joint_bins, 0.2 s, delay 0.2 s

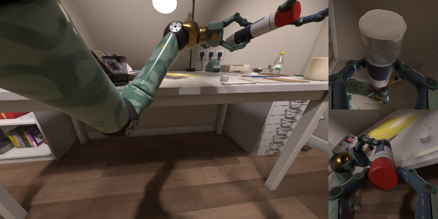R joints 65 29 -38 121 62 -56 128, 455 38 909, 46 85 -24, 71 -52 -48, 25, tips 0 -18 96, 0 18 96. L joints 40 22 1 114 -94 61 -19, 489 100 895, 52 -85 4, 18 16 97, 24, tips 0 15 94, 0 -20 94. Torso joints 163. Head 39 23. Camera 115 58 827, 72 58 -39, 63 -78 0

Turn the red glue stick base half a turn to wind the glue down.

131 130 125 128 127 129 114 31 128 128 128 128 128 128 128 128 128 128 128 128 128 27 128 128 128 128 128 128 128 128 128
